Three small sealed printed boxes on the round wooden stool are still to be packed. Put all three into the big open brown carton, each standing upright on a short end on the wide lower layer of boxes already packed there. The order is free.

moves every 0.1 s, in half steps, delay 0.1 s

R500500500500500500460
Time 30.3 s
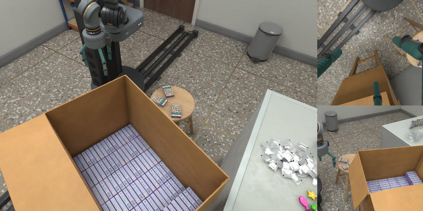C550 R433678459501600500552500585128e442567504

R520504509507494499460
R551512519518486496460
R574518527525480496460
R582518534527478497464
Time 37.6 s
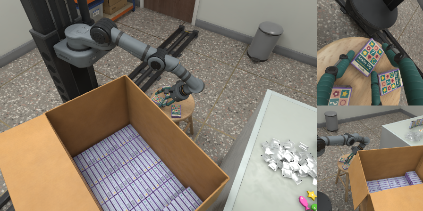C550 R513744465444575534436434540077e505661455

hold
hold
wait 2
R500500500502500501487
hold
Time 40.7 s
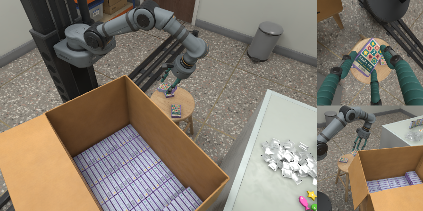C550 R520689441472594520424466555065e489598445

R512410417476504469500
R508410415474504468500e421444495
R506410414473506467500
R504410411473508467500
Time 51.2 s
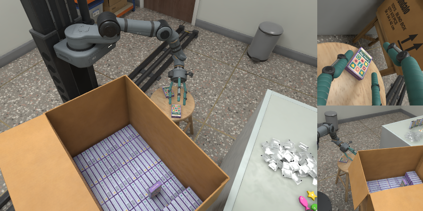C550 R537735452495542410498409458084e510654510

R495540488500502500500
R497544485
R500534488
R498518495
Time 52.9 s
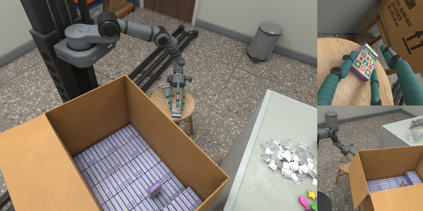C550 R536742449495543410497410458065e509661507

R498424499
R498446499
hold
hold
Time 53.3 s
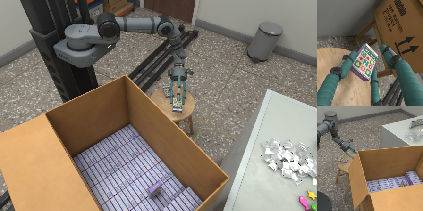C550 R536729449495543410497410457065e511645508

hold
hold
R503460490502504497500
R504420480504510493500
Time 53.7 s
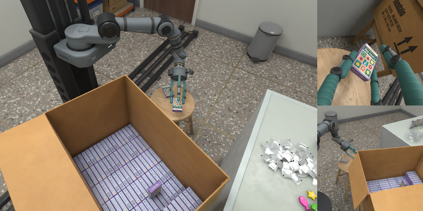C550 R536729449495543410497410457065e511646508

R501394464508518486500
R499390452509526480500
R496390441510530474500
R493394434512532470500
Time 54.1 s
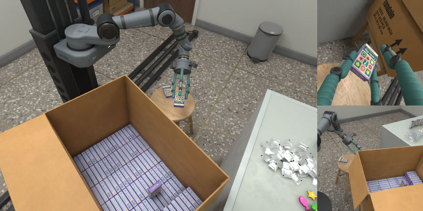C550 R537708442489548413483413454065e511624499

R490398431512534466500
R488400427511534463500
R486402426510534462500
R486402426509532459500
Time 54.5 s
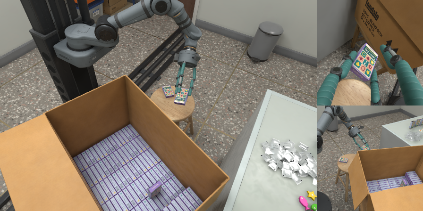C550 R535686428483561422451426453065e503602483

R485404423508532456500
R481406423509530455500
R479406422507528454500
R476406423506528456500
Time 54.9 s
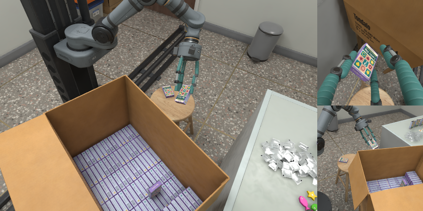C550 R532665411487572432420451464065e488586469

R475410422505528455500
R471410420504526452500
R466412417503526454500
R461414417503526454500
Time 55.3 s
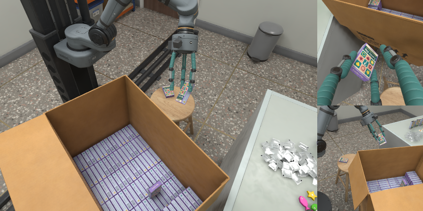C550 R526645394500577437403484481065e471576460

R458420415501526453500
R451428411500526454500
R443444405504528456500
R440466403507528458500
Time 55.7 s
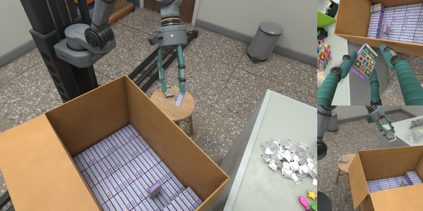C550 R517628376514576437402519501065e456572453

R435500402511530463500
R434534409516530468500
R443568418520528472500
R449590431522526476500
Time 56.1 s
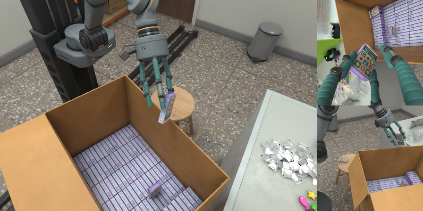C550 R504627355522576439414544525065e447572442

R461604446525524480500
R469614458526520482500
R479622468524516486500
R484626475523516488500
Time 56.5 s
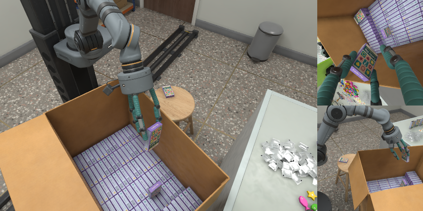C550 R495648342524583450428550548065e444577427

R489626483520514488500
R492626486519512490500
R496624491516510493500
R498618495513508493500
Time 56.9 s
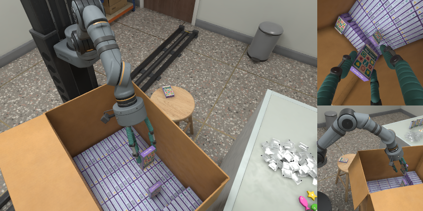C550 R491674337526588461439547564065e445586413

R501600498509504496500
R502576501504502497500
R503542502
R503514504
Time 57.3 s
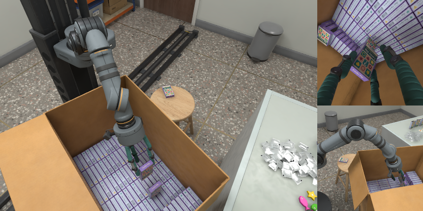C550 R491696335528590465444544570065e446596403

hold
hold
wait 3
R502502501
hold
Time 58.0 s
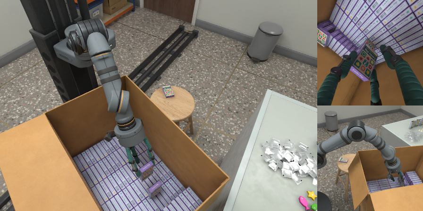C550 R491698336528590465444544570065e447597403

R502500501
hold
hold
hold
R500540500503500499500
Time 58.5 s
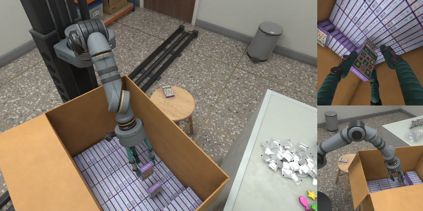C550 R491698336528590465444544570065e447597403

R500580500
R499594497
R499580497
R500560500
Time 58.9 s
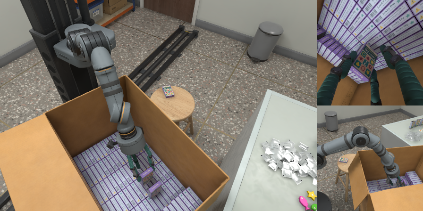C550 R491713336528590467444543571065e448605398

R500546500
R502532501
R498520499
R500510500
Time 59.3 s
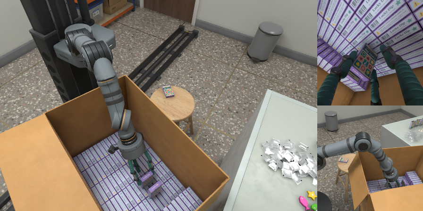C550 R491723336528590466444544570065e449613395

hold
hold
R499502502500500500518
hold
hold
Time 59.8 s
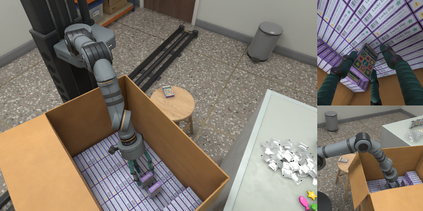C550 R491723336528590466444544570066e449614395

hold
hold
hold
R500486500
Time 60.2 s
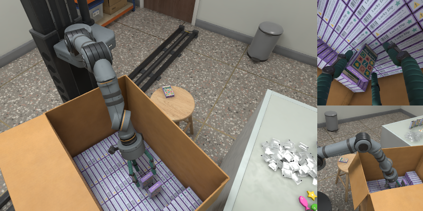C550 R491723336528590466444544570084e449614395

R498464503
R493440508
R492420510
R493430508
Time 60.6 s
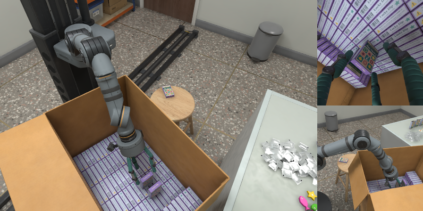C550 R491716337528590466444544570084e448608397

R497466505
R497496501502500501500
hold
hold
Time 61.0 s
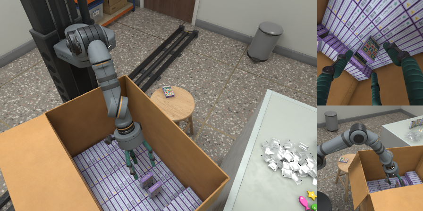C550 R490707338528590466444544570084e446601400

R501458503500498500500
R497416505499496502500
R494386510498492503500
R495380513495490504500
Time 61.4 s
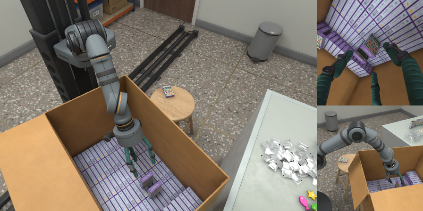C550 R489698338528590466443544569084e445596403

R494376515493488508500
R493376521490486510500
R496376528487484511500
R497378535485484515500
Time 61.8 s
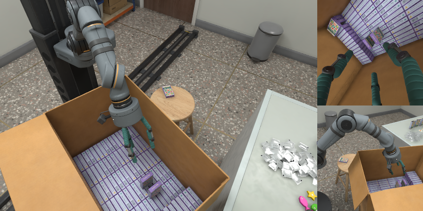C550 R488672342527589464435545561084e440583415

R502380542484482516500
R508386552483480518500
R516396566484478521500
R527410579485476524500
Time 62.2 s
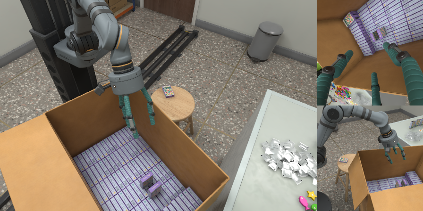C550 R488646351523587456423544546084e437573431

R540434593485472528500
R549460605487468532500
R554486612492468535500
R556508613497468535500
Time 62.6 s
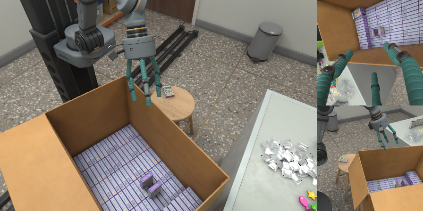C550 R496631370516585450408531524084e440569446

R554530612499468536500
R551544610500468537500
R545556605500470537500
R540564602499472538500
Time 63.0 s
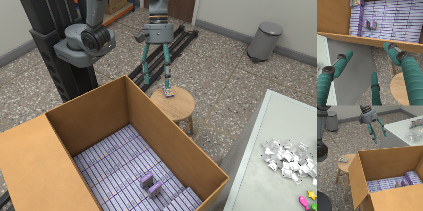C550 R507636394506587451400506500084e449569456

R538568601499472538500
R534570599498470537500
R528574598495470538500
R525574599493470537500
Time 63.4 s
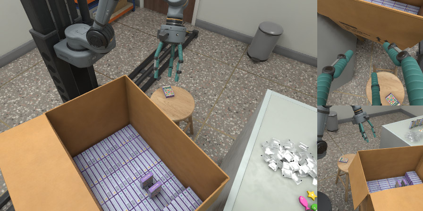C550 R514651416491586449405478479084e464573464

R524574598491468536500
R520576596491466536500
R518578595490464535500
R517578594486464533500
